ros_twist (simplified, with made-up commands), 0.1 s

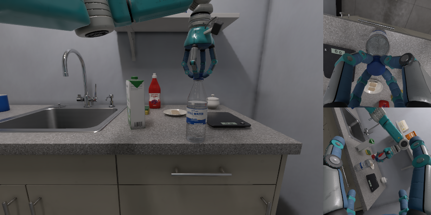R 330 -71 322, 15 99 -7, 96 -13 27, 126, tips 0 -73 123, 72 0 123, 0 72 123, -72 0 123. L 537 303 212, 4 -1 -100, -97 -22 -3, 24, tips 0 16 120, 18 0 121, 0 -21 121, -19 0 120. Camera 141 65 209, 69 69 -21, 71 -71 0

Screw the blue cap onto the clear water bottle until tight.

right_twist: {linear: {x: 0.000, y: 0.000, z: 0.000}, angular: {x: 0.00, y: 0.00, z: 0.00}}
right_gripper: {position: 0.126}
right_thumb: {thumb_x: 0.000, thumb_y: 0.000, thumb_z: 0.000}
right_index: {index_x: 0.000, index_y: 0.000, index_z: 0.000}
right_middle: {middle_x: 0.000, middle_y: 0.000, middle_z: 0.000}
right_ring: {ring_x: 0.000, ring_y: 0.000, ring_z: 0.000}
left_twist: {linear: {x: 0.000, y: -0.004, z: 0.011}, angular: {x: 0.00, y: 0.00, z: 0.00}}
left_gripper: {position: 0.009}
left_thumb: {thumb_x: 0.000, thumb_y: 0.021, thumb_z: 0.022}
left_index: {index_x: 0.029, index_y: 0.030, index_z: 0.031}
left_middle: {middle_x: 0.000, middle_y: -0.030, middle_z: 0.036}
left_ring: {ring_x: -0.028, ring_y: 0.030, ring_z: 0.038}
